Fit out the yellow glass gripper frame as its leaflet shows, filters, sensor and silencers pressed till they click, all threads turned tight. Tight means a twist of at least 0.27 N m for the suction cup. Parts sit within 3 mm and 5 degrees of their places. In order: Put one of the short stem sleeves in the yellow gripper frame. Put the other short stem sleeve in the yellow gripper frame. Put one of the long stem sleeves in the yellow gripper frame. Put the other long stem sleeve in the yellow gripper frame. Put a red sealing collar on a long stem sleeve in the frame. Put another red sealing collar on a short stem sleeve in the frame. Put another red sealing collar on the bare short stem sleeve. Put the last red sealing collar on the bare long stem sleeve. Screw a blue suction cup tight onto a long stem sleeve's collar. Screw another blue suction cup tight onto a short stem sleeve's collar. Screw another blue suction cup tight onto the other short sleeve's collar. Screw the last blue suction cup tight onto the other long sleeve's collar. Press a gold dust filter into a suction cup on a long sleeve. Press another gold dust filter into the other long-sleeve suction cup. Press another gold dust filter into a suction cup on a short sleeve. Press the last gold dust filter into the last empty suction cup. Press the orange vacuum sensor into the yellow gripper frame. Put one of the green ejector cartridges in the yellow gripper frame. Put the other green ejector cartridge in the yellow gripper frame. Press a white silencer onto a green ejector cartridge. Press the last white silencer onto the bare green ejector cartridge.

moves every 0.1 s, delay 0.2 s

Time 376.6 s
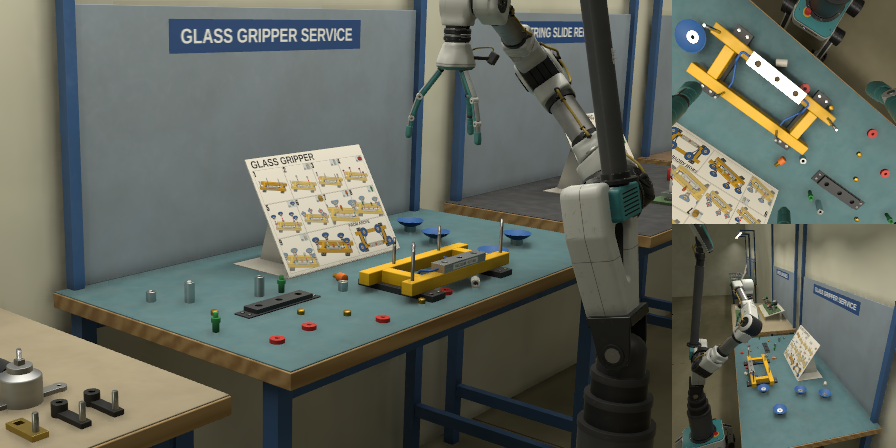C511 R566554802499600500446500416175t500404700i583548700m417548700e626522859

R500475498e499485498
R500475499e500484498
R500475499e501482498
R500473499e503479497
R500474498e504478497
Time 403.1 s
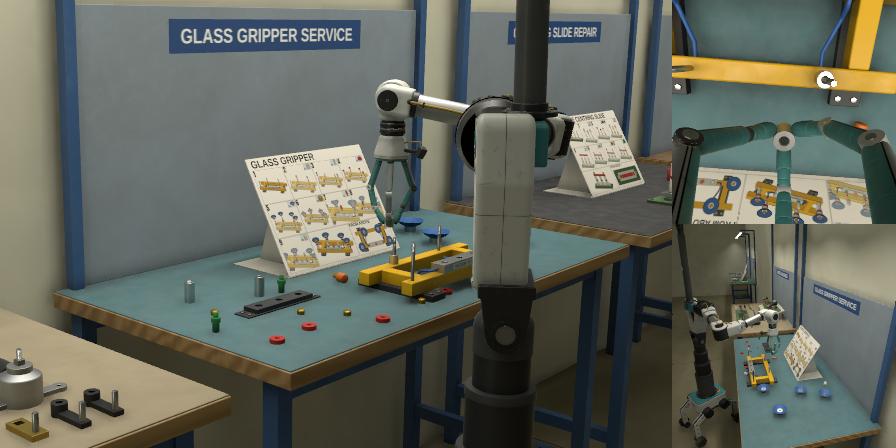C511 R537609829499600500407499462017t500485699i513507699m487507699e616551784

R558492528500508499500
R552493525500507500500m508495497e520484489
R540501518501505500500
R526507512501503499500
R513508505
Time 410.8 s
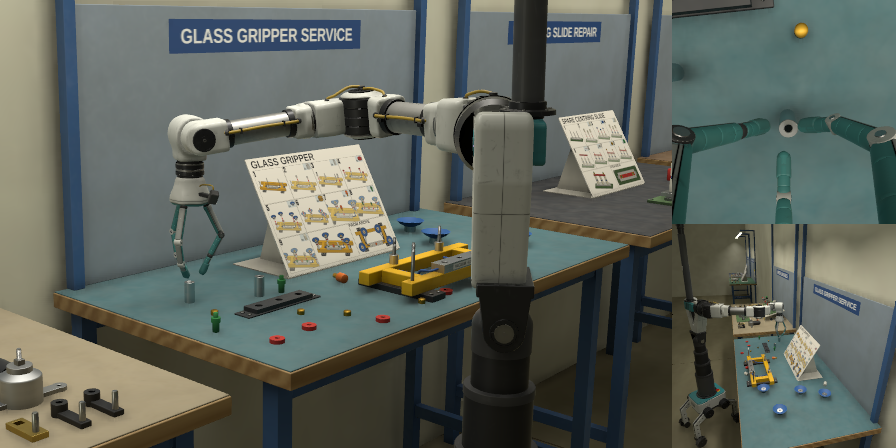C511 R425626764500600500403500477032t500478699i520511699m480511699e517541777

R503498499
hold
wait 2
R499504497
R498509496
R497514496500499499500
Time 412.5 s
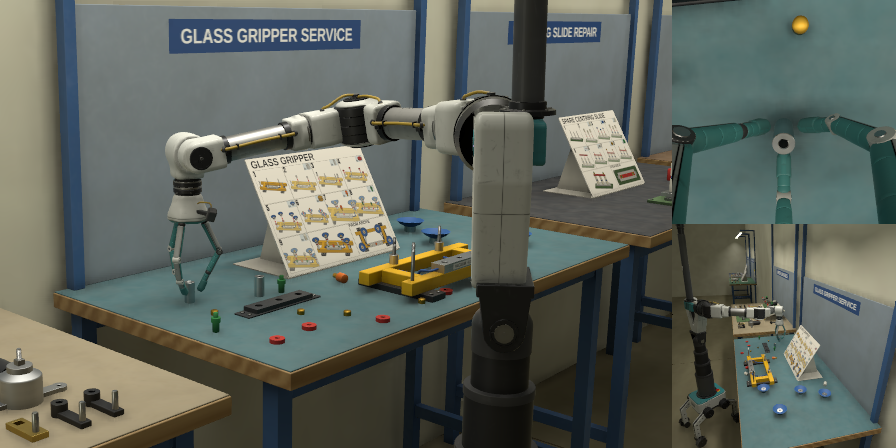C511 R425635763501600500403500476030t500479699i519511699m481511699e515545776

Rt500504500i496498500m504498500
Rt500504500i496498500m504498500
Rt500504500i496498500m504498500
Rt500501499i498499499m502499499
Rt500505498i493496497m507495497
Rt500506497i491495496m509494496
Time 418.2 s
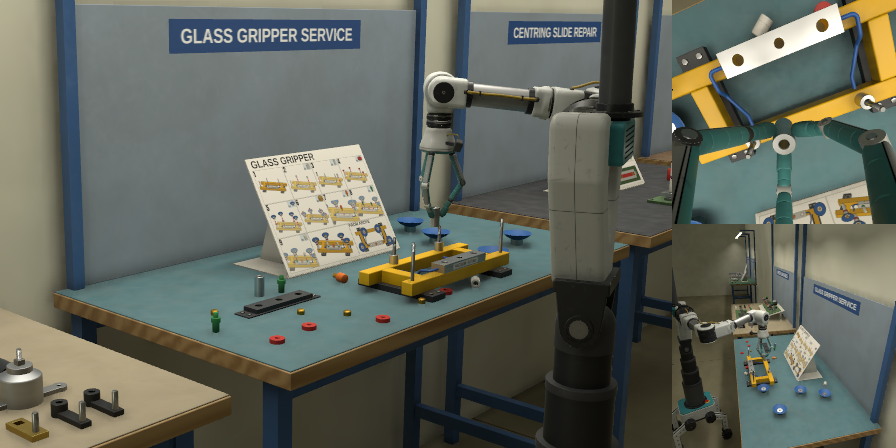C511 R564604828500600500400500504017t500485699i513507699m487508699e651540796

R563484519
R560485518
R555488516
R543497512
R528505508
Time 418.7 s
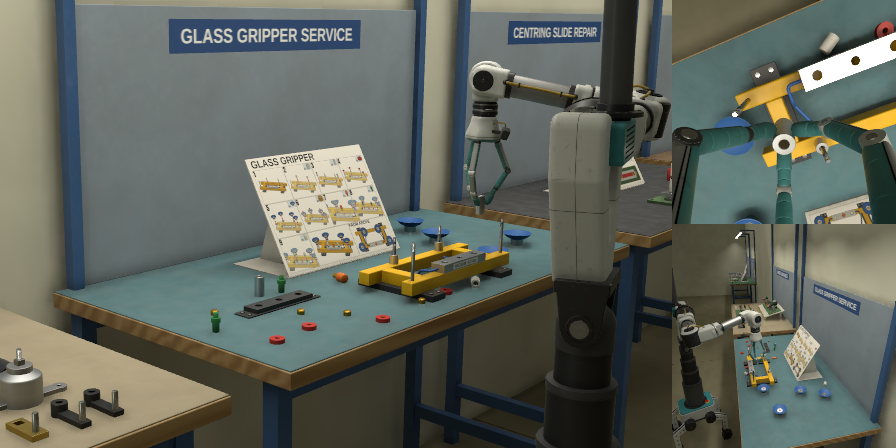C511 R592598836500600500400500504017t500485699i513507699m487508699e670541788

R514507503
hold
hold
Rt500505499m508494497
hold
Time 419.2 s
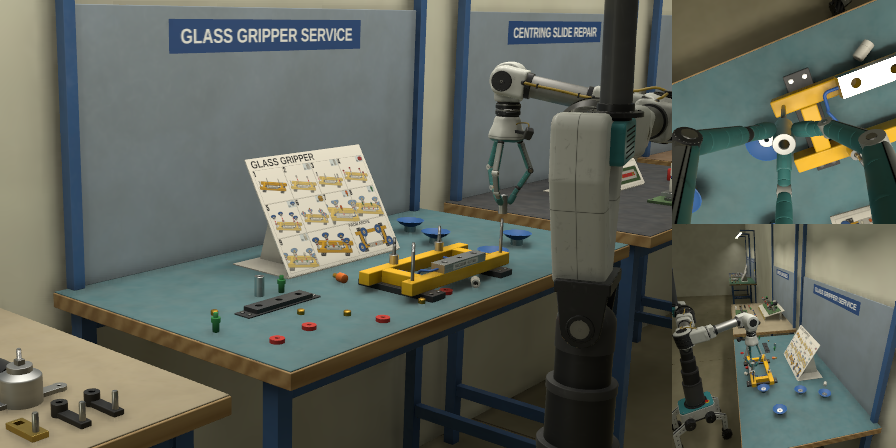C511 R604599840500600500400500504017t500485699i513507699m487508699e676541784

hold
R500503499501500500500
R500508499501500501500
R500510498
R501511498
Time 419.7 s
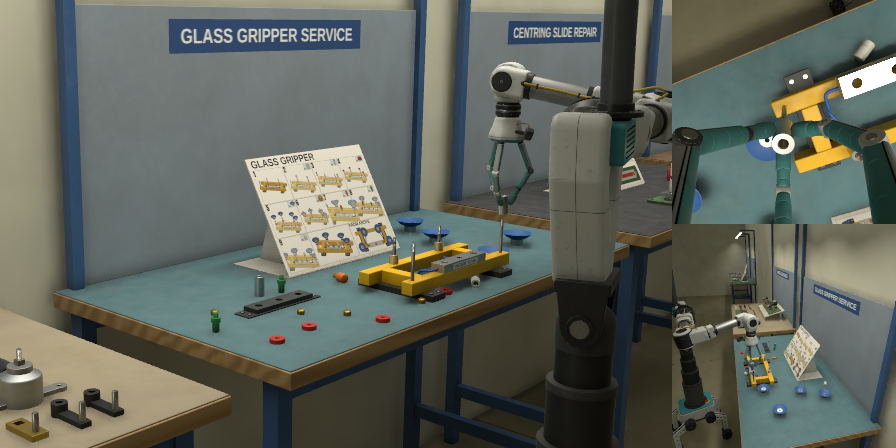C511 R604599840500600500400500504017t500484699i513507699m487507699e676541784

R501514498
R500520499
R500525499
R500529499i493495498m509496497
R501531498
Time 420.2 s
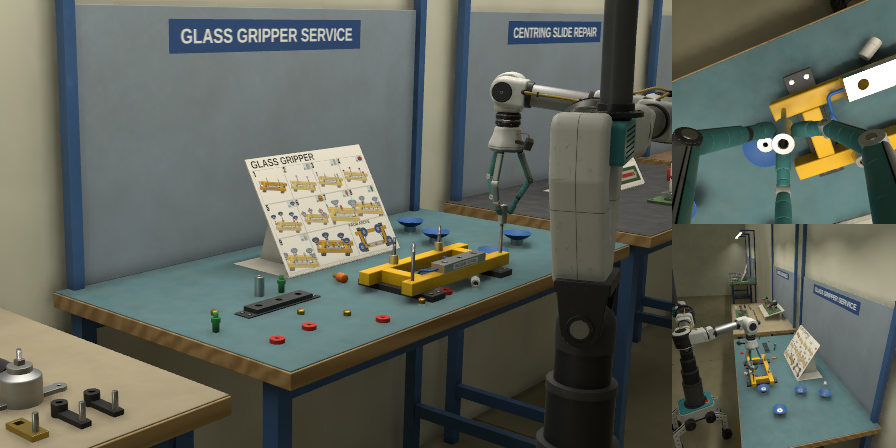C511 R604606840500600501400499504017t500484699i513507699m487507699e677541783

R501531498
R501528498
R500523499t500504499i494496498m506496498e499502501
R500514498t500501499i498499499m502499499e499504501
Rt500499500i501500500m499500500
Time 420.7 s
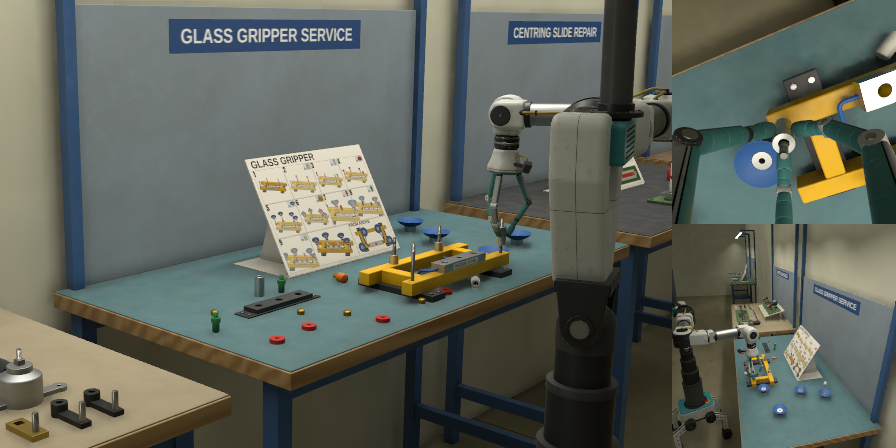C511 R604620840500600501400500504017t500485699i513507699m487507699e678541783

Rt500499500i501501500m499501500
Rt500498500i502501500m498501500
Rt500497500i502501500m498501500
Ri503501500m498501500
Ri503502500m498501500
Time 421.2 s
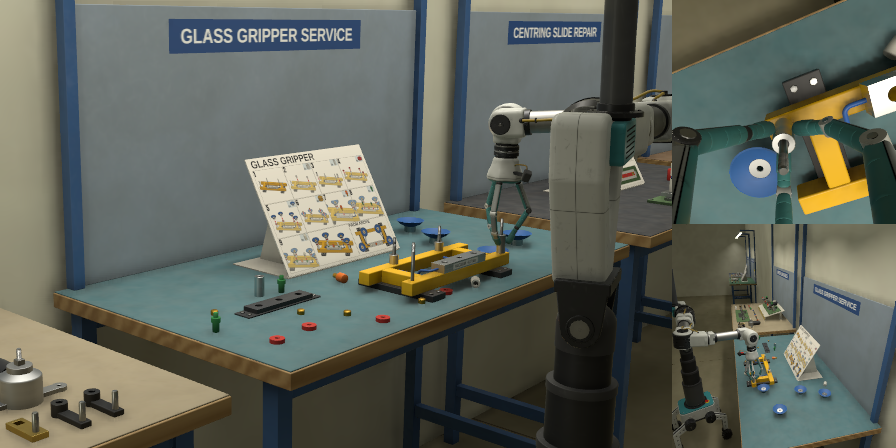C511 R604623840499600501400499504021t500483699i515508699m485508699e678542783

Rt500499500m498501500
hold
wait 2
R500488499
R500476499
R499460498
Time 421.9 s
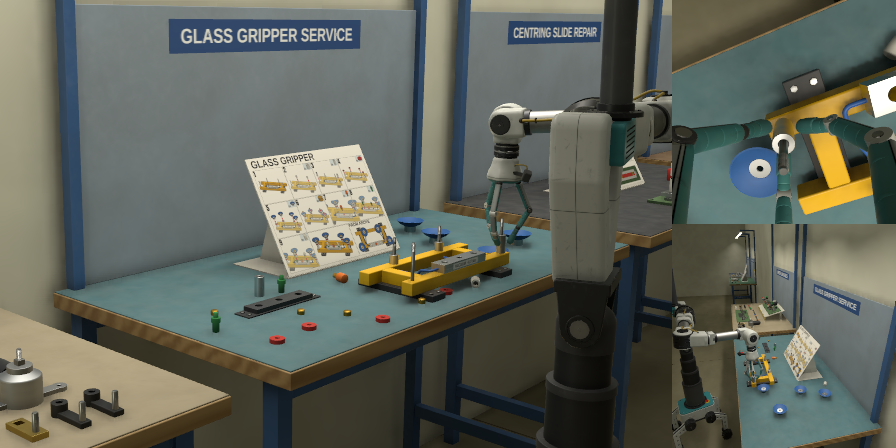C511 R604623840499600501400499504028t500480699i518510699m482510699e678542783

R496450496
R483449490
R468456484
R454471477
R446486474t500498500i501501500m498501500
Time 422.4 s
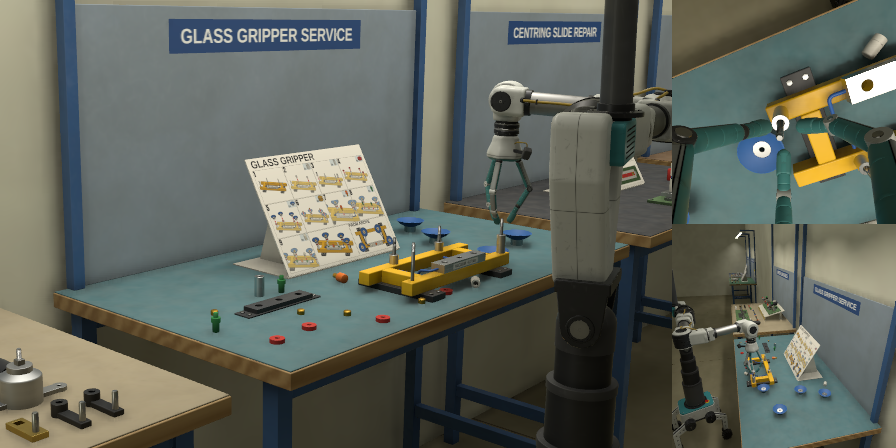C511 R602608839499600501400499504028t500480699i518510699m482510699e677541784

R442498472
R441504471i501501500
R440506471
R441507471
R441507471
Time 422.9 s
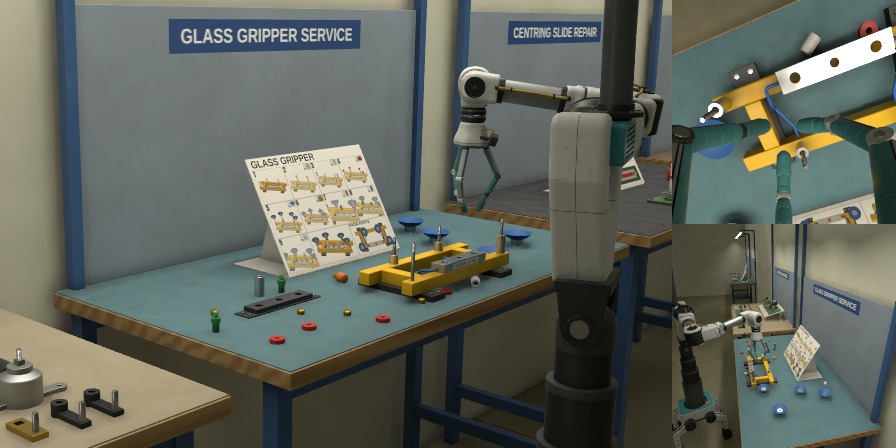C511 R579602829500600501400500504032t500478699i519511699m480511699e663540792

R441507471
R441506471e452499512
R441507471e450499509
R441506471e448498507
R441507471500499500500
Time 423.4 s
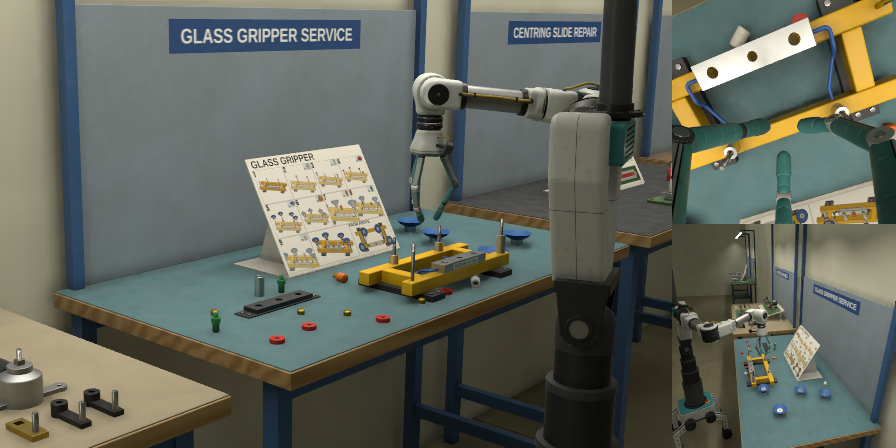C511 R553606818500600501400500504032t500478699i519511699m480511699e643540798

R441506471
R441506471
R441507471
R441507471
R441507471e443502489
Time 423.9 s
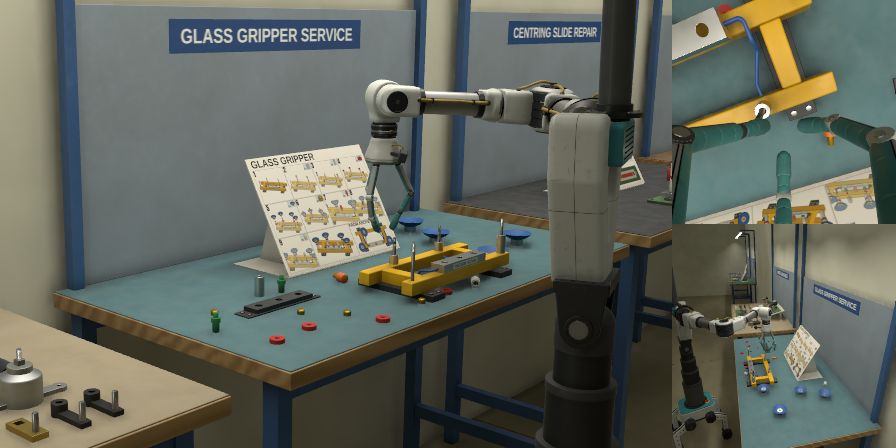C511 R526609806501600500400501503032t500478699i519511699m480511699e618540801

R441507471e445501486
R442506471e442501482
R442506471e444503479
R441507470
R441507471
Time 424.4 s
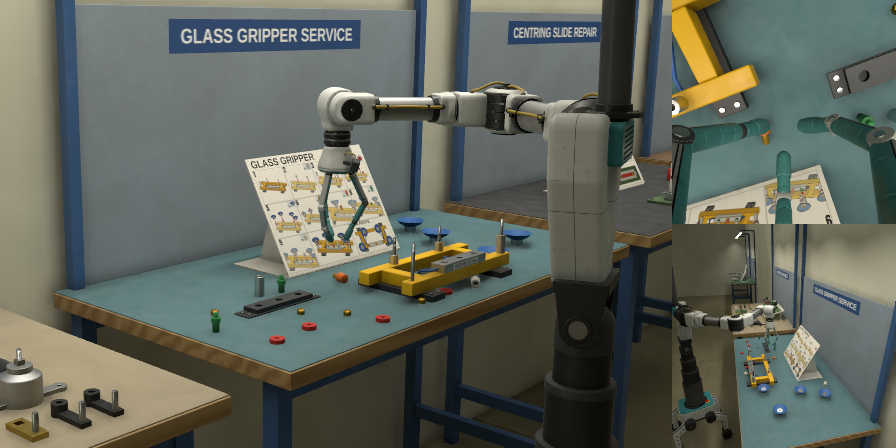C511 R500613795501600500400501503032t500478699i519511699m480511699e592540796

R441506471
R442507471
R447512473500499501500
R454517477
R469522484
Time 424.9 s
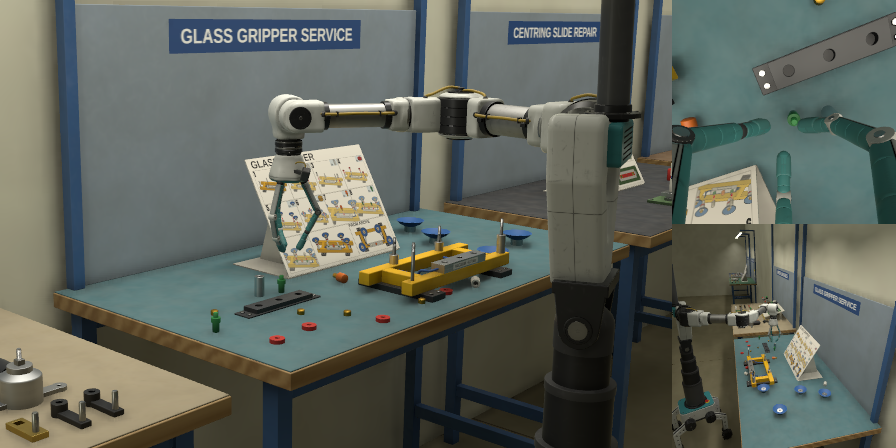C511 R474616783501600500400501503032t500478699i519511699m480511699e566542783

R483522491e481510480
R494515496
R499507498
hold
hold
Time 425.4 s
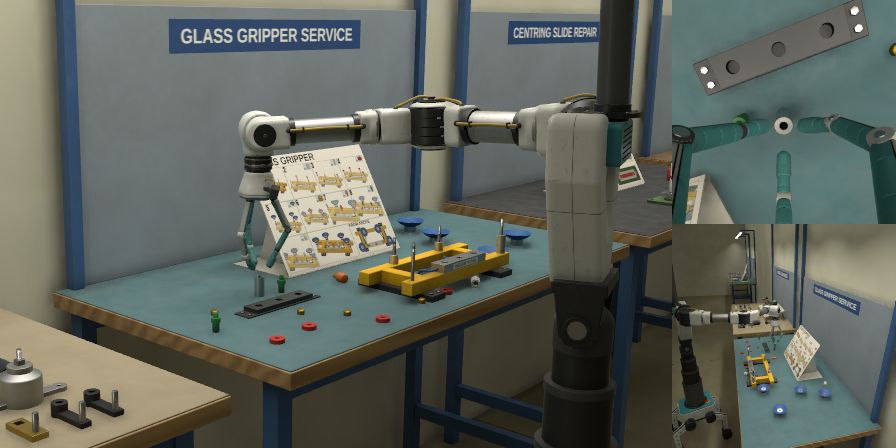C511 R460625777501600500400501502032t500478699i519511699m480511699e553546771

hold
hold
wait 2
R502498499
hold
hold
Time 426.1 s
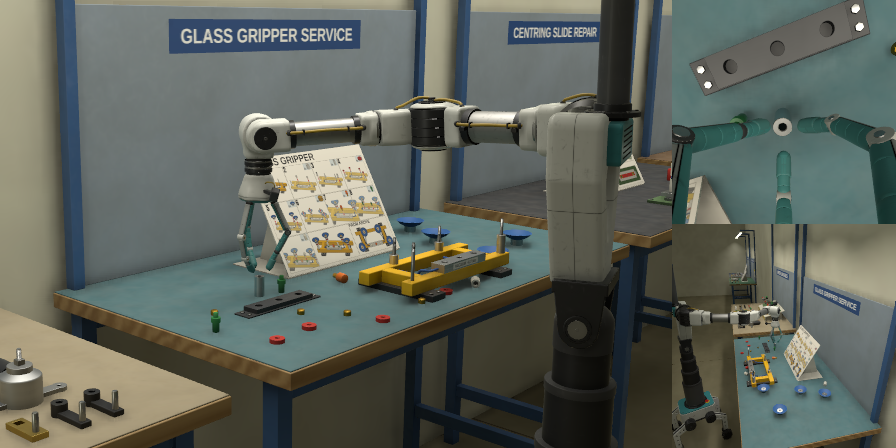C511 R460626777500600500400500502032t500478699i519511699m480511699e553546771

hold
hold
R501508497
R502517497
R502523497
R502522498
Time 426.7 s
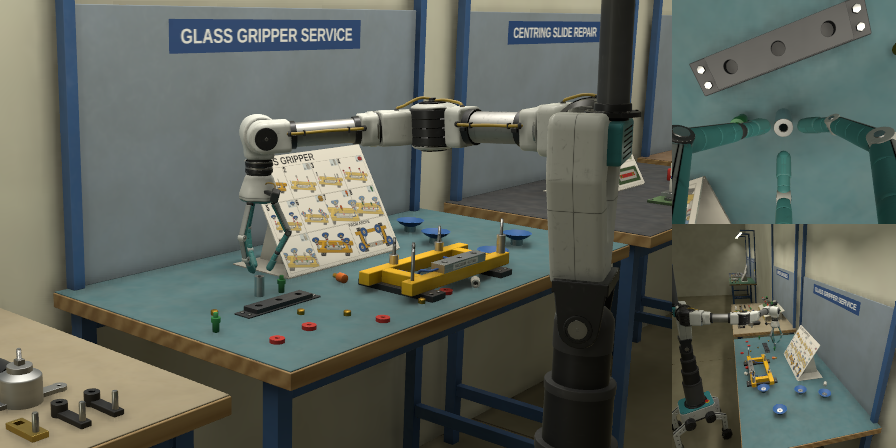C511 R461627777500600500400500502032t500478699i519511699m480511699e553547771

R501515498
hold
R501501498
Rt500502500i498499500m502499500
Rt500504500i496498500m504498500
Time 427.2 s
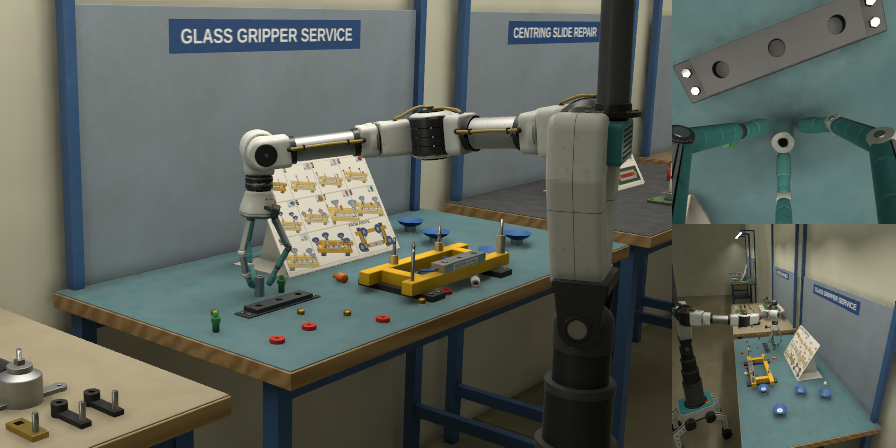C511 R461634777500600500400500502032t500478699i519511699m480511699e553551770

Ri496498500m504498500
Rt500504500i496498500m504498500
Rt500504500i496498500m504498500
Ri496498500m504498500
Rt500500501i496497500m504498500
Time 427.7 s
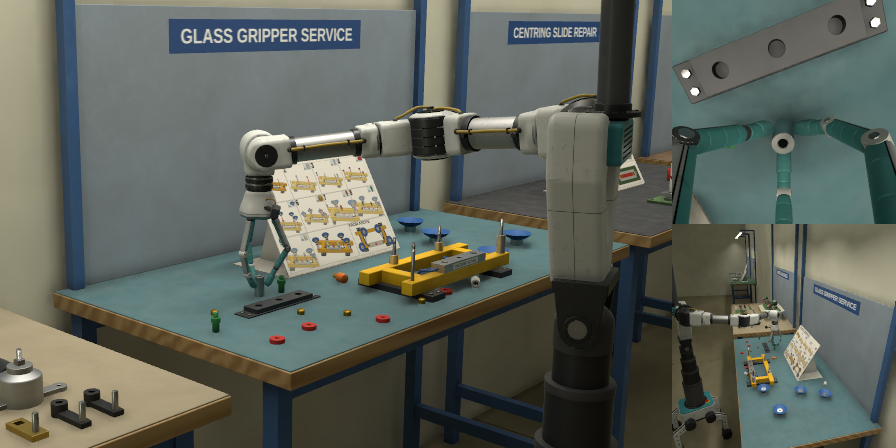C511 R461634777500600500400500502022t500483699i515509699m485509699e553551770

Rt500502499i496498498m504498498
Rt500507498i491495497m508495497
hold
hold
Ri493495497m508495497
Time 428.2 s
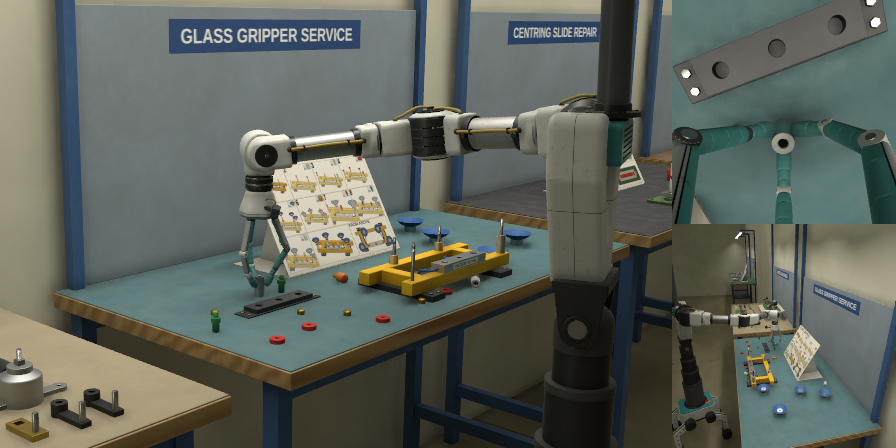C511 R461634777500600500400500502017t500484699i513507699m487508699e553551770

hold
hold
R502490499
R504482499
R516476498
R530474497e528487528
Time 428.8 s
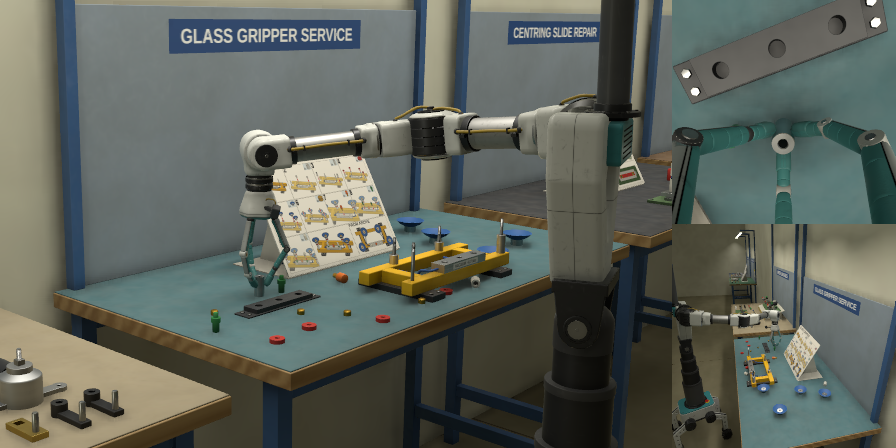C511 R461634777500600500400500502017t500484699i512507699m487507699e553551770

R546473497e541485538
R556473497
R560474496
R561474495
R561474495
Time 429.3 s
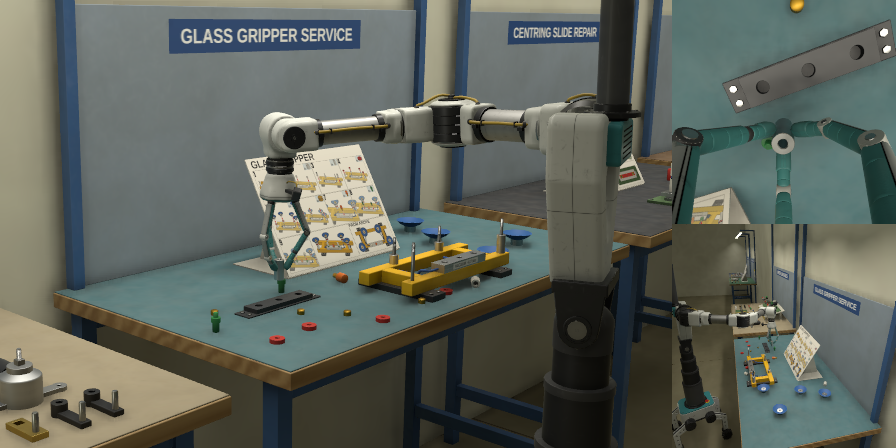C511 R474624776499600501400499502017t500484699i512507699m487507699e567545783

R562474495e551489524
R562473496e553488521
R562473496
R561473496
R561474495
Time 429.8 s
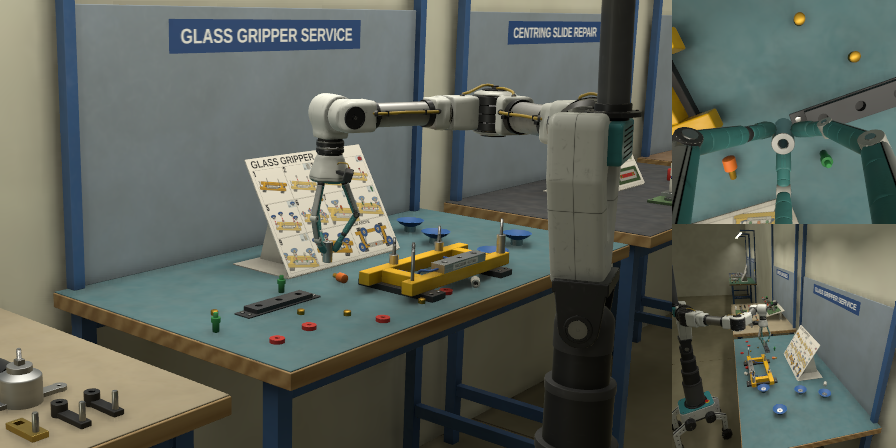C511 R501613775499600501400499502017t500484699i512507699m487507699e591541795

R561475495
R560474496
R558475496
R553479496
R541490496t500506498i494494497m508497497
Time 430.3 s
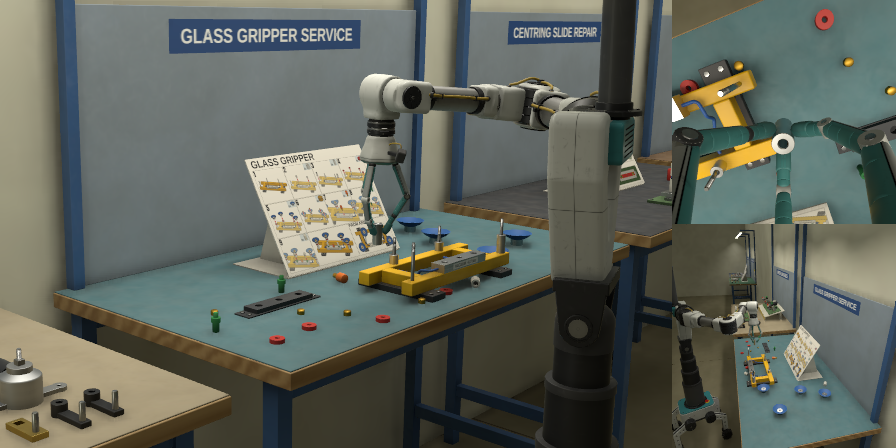C511 R527602773499600500400499502017t500484699i512507699m487507699e615538800

R527500497
R514505498
hold
Ri492496497m507495498
hold
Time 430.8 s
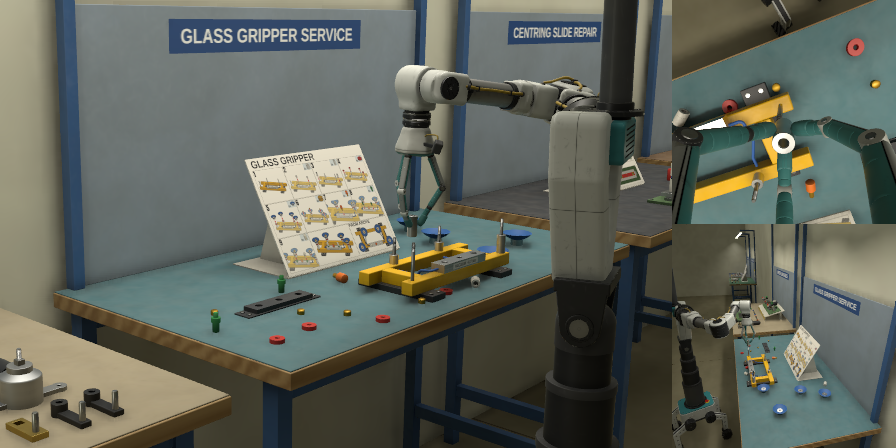C511 R544599772499600500400499502017t500484699i513507699m488508699e630537800

hold
hold
hold
R500499498
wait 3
R501503500
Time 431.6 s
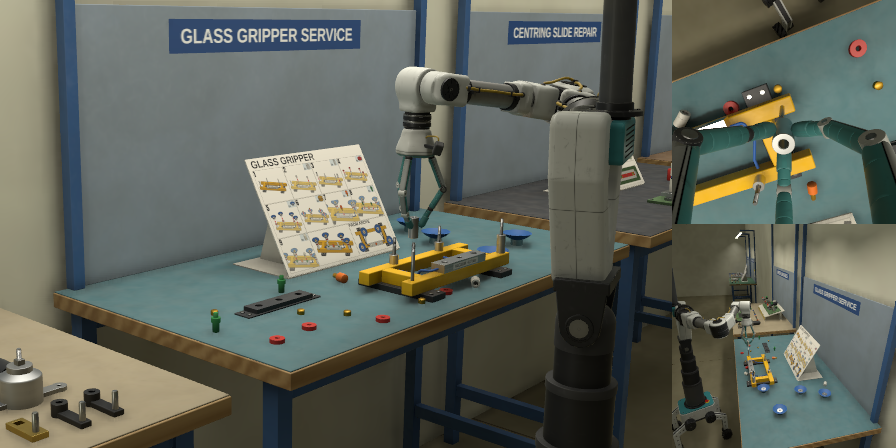C511 R544599772500600500400500502017t500485699i513507699m487508699e630538800

R502506501
R503509501
R502510500
R501513499
R500518498
R501525498
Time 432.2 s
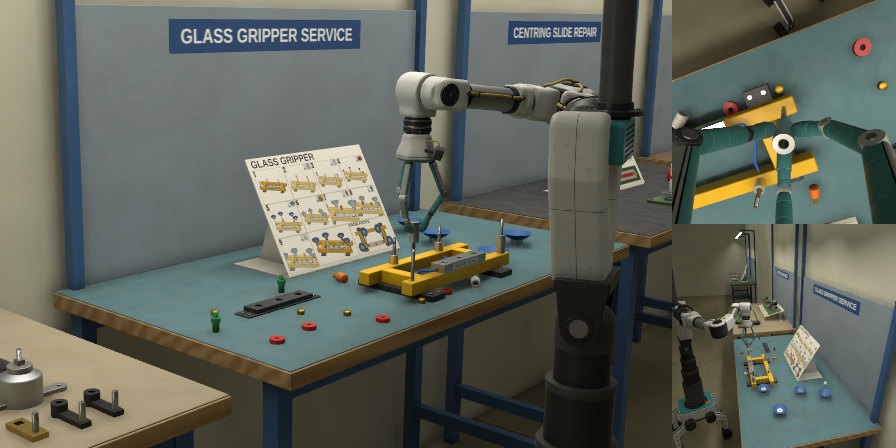C511 R544602773500600500400500502017t500485699i513507699m487508699e631538800

R501530499
R501533499
R500533499e503505500
R500529498
R500523498t500504499i495496499m506496498
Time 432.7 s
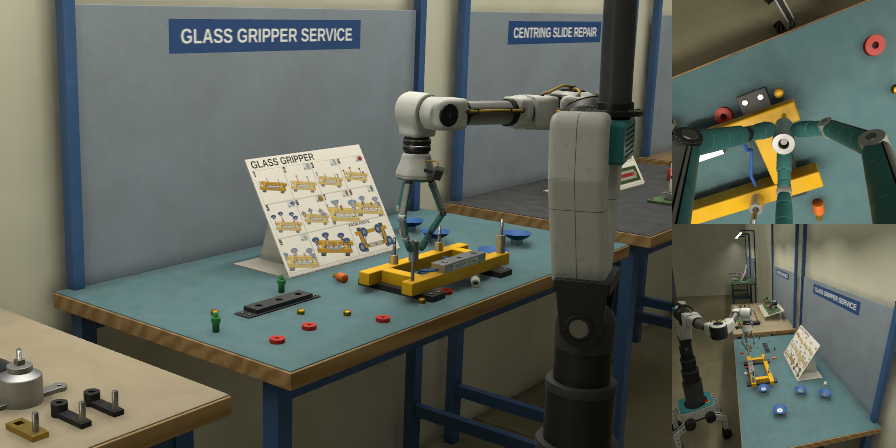C511 R544614773500600500400500502017t500485699i513507699m487508699e631542800

R501515498t500501499i498499499m502499499
Rt500499500i501500500m499500500
Rt500499500i501501500m499501500
Rt500498500i502501500m498501500
Rt500498500i502501500m498501500
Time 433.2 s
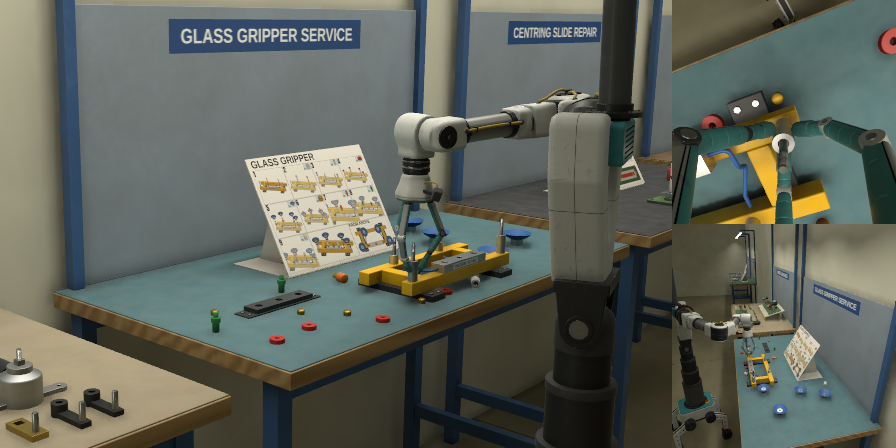C511 R544623772500600500400500502019t500483699i514508699m486508699e631543800

Rt500497500i502501500m498501500
Ri502502500m497502500
Ri502501500m498501500
Ri502501500
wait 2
R500488498
R499479495t500496500i503502500m497502500
R493478483t500493500i505503500m495503500
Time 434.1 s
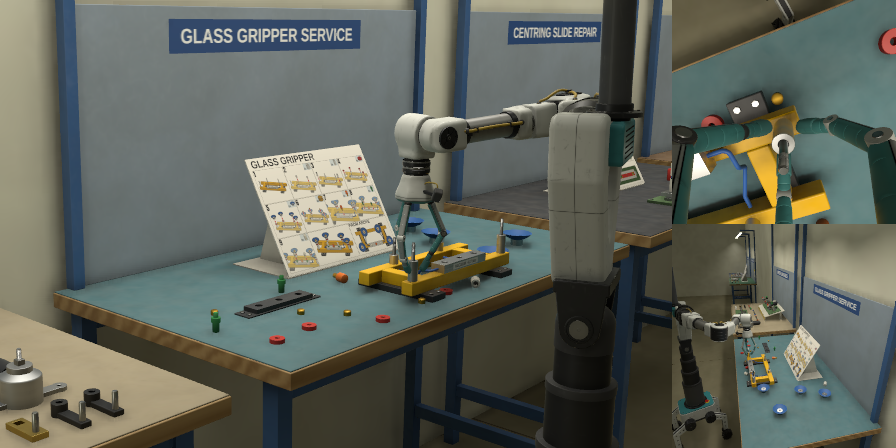C511 R544624772500600500400500502028t500480699i518510699m482510699e631543800

R486486468m495503500
R480501455
R477515449
R476525446e452509497
R477528446e451512494
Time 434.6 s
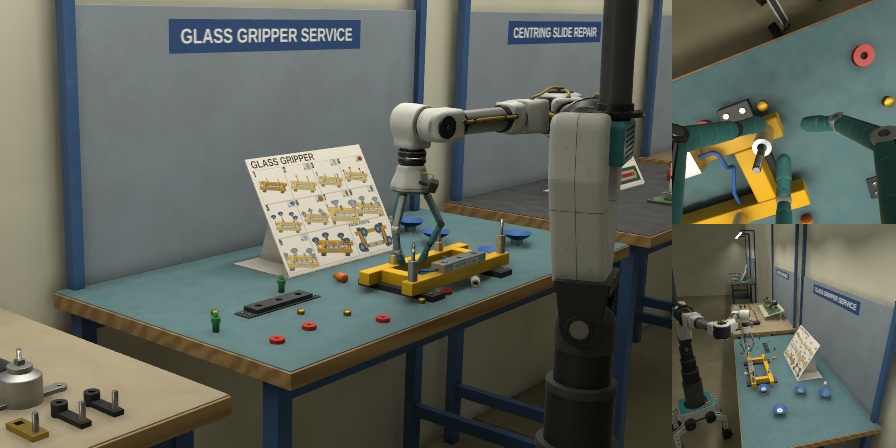C511 R540618764500600500400500502040t500473699i523513699m477513700e624542801

R477526449
R480524453
R484520461
R488514471
R493508482
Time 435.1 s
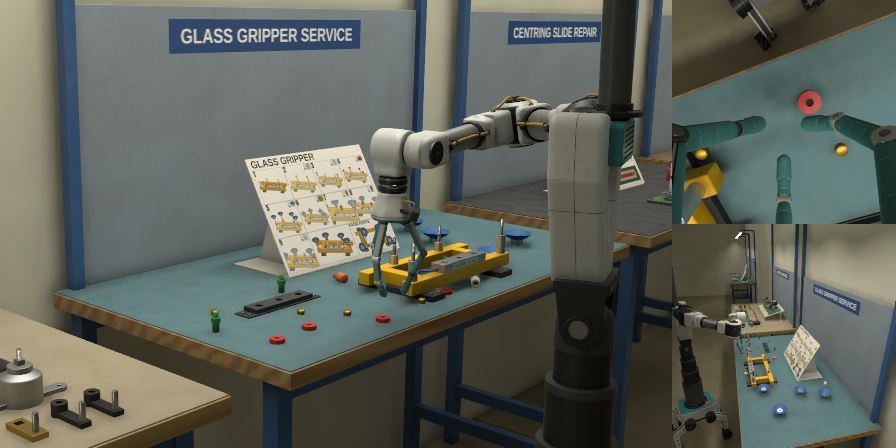C511 R530629742501600500400500502041t500473699i523513699m477513700e601548798

hold
hold
R501499499
hold
hold
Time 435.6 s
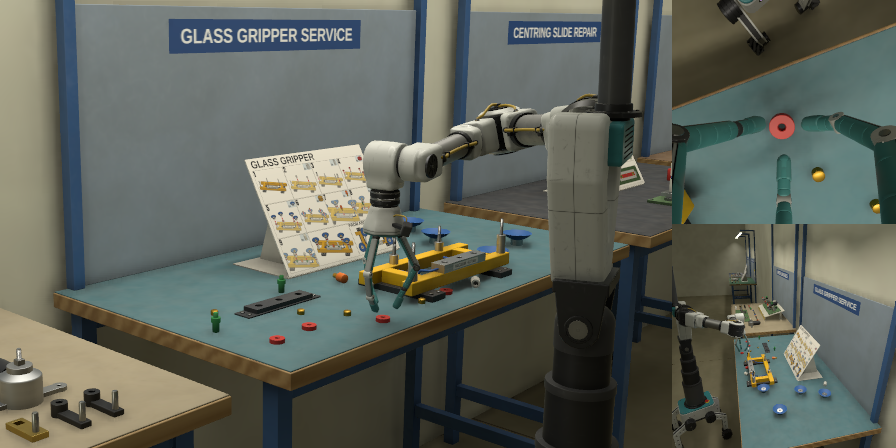C511 R526633735500600500400500502041t500473699i523513699m477513700e593551796

R501506499
R502513499
R502517499
R502516499
R502511499
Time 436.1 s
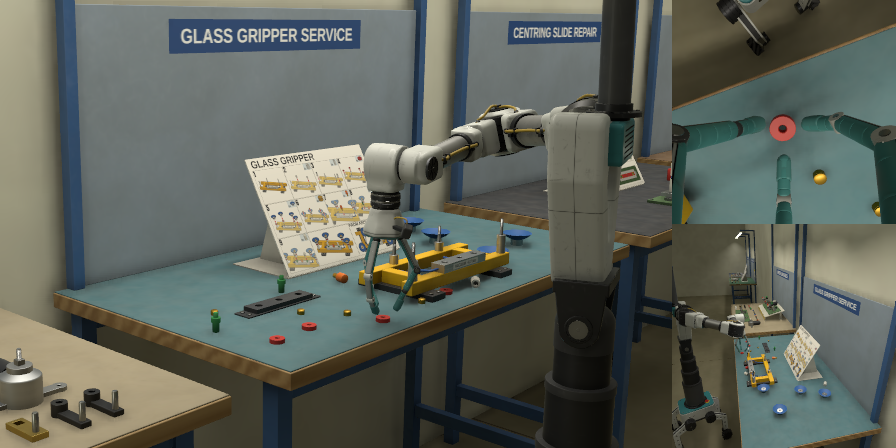C511 R526635735500600500400500502041t500473699i523513699m477513700e594552796

R501505499
hold
Rt500502500i498499500m502499500
Rt500504500i496498500m504498500
hold
Rt500504500i496498500m504498500
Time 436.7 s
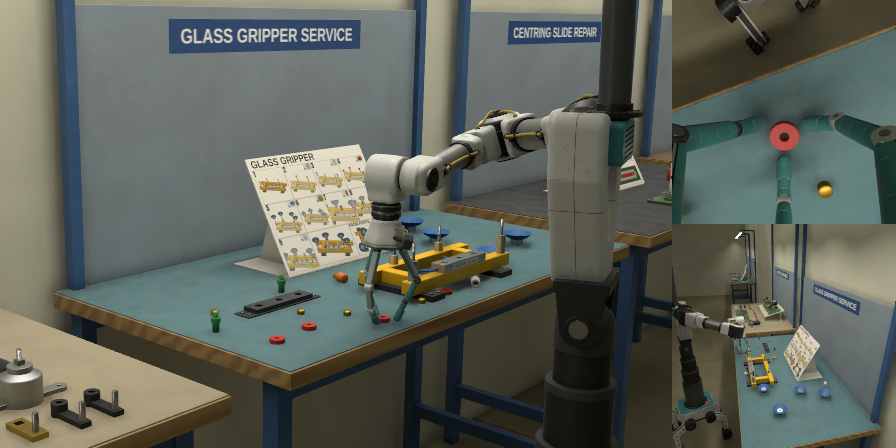C511 R527640735500600500400500502040t500473699i523513699m477513699e594554795

Rt500504500i496498500m504498500
Ri496498500m504498500
Rt500504500i496498500m504498500
Rt500504500i500499500m500499500
Rt500502500i496497499m504498499
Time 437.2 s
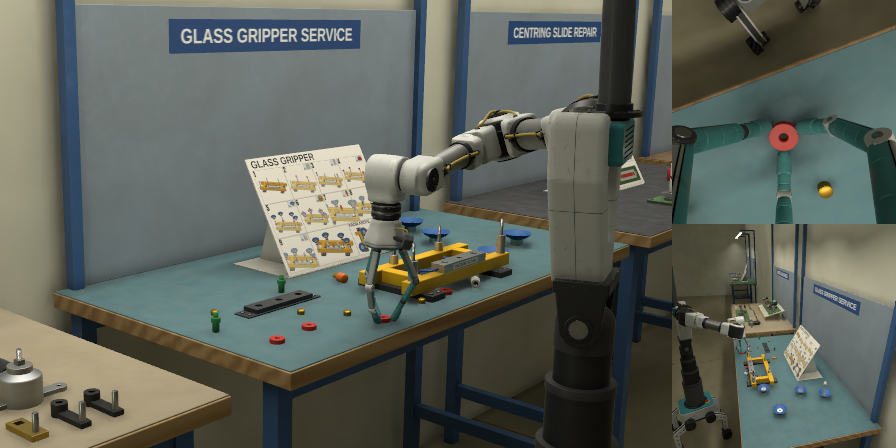C511 R527640735500600500400500502027t500480699i517510700m483510700e594554795

Rt500505498i491494497m509494497
hold
Rt500507498i490495497m510494497
Rm509495497
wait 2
R502493502
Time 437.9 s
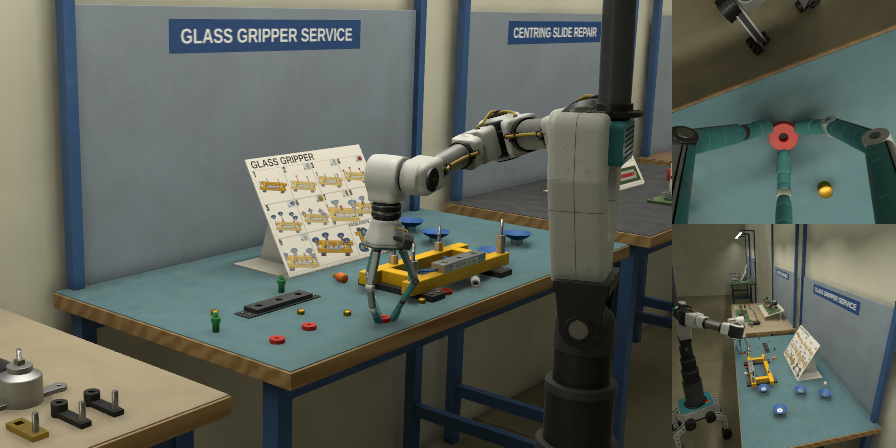C511 R527640735500600500400500502024t500481699i516509699m484509699e594554795

R504485506
R507475515
R511468524501501500500e528480510
R516461533e537476511
R518456537e543474511
R520453540
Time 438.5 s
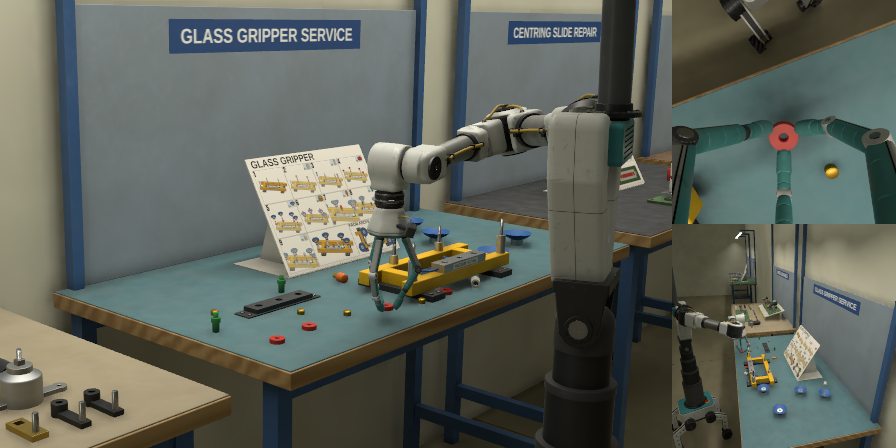C511 R529633740500600500400500502024t500481699i516509699m484509699e599551797

R520453540
R520452541
R520453540
R520457540
R518465537500500499500
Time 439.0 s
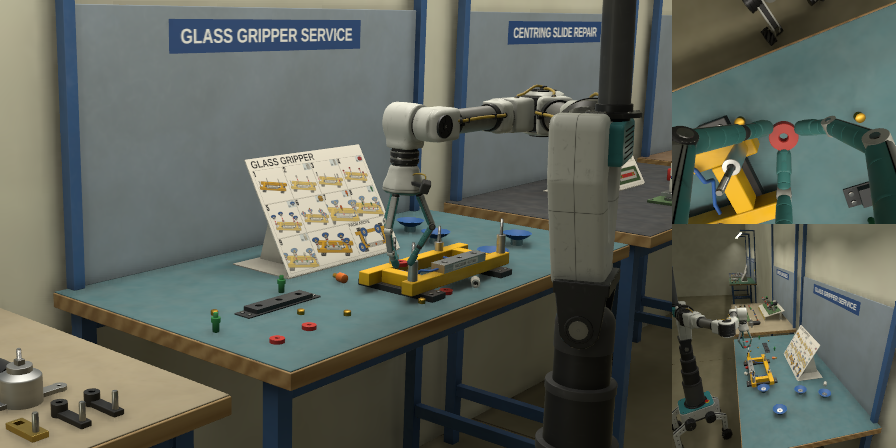C511 R537614757499600500400499503024t500481699i516509699m484509699e618541801

R514484527
R509502516
R504509507
hold
hold
